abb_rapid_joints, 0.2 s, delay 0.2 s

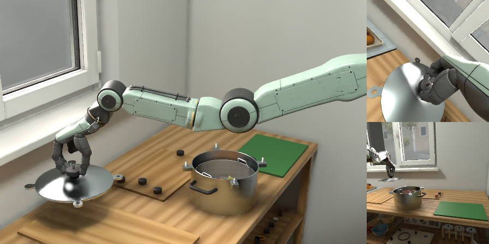R joints -38 60 39 -6 -62 10, 736 521 975, 0 0 -100, 87 49 0, 35, tips 20 26 149, 30 81 150, 7 80 150, -13 51 67. Torso joints 648. Base. Camera -448 1210 1662, 67 -64 -37, -68 -73 2
MoveAbsJ [-38.4,59.5,39.5,-6.0,-62.4,9.9], vmax, fine, tool0;
g_MoveTo 35.5;
Set_thumb [19.9,26.1,148.8];
Set_index [30.4,80.9,149.8];
Set_middle [7.0,80.4,150.1];
Set_ring [-13.4,50.8,67.2];
Set_torso [647.8];
Set_base [0.0,0.0,0.0];

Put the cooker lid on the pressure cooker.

MoveAbsJ [-38.4,59.3,39.6,-6.0,-62.2,9.9], vmax, fine, tool0;
g_MoveTo 21.1;
Set_thumb [21.9,56.6,140.5];
Set_index [29.1,67.9,145.8];
Set_middle [6.9,64.6,144.0];
Set_ring [-13.4,50.8,67.1];
Set_torso [665.0];
Set_base [0.1,0.0,0.0];
